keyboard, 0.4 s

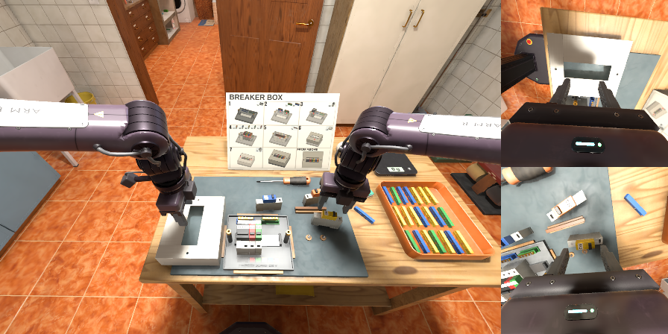R 242 531 324, 1 100 0, 98 -1 -21, 60. L -174 493 288, 1 100 0, 1 0 100, 54. Base. Camera 651, 0 74 67, 100 0 0

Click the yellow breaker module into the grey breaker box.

L> a71 r13 w7 e1
